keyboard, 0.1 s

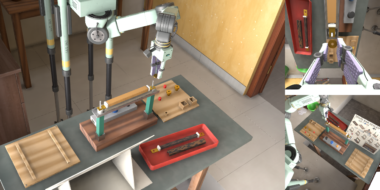R 152 866 1110, 0 100 1, -57 0 82, 21. Base. Camera 1166, 7 67 74, 100 -10 0

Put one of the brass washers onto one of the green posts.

> a1 f1 s1 x5
